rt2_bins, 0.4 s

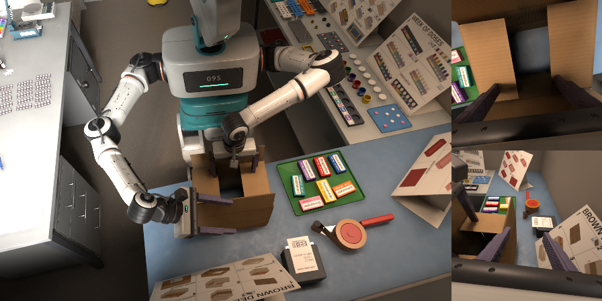R 601 -1 280, -1 83 -56, 100 -3 -6, 75. L 409 38 201, 0 0 -100, 1 -100 0, 128. Base. Camera 886 -32 1086, -54 5 -84, 11 99 -1

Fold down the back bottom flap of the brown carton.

0 100 124 106 126 157 108 104 128 128 128 128 128 128 0 128 128 128
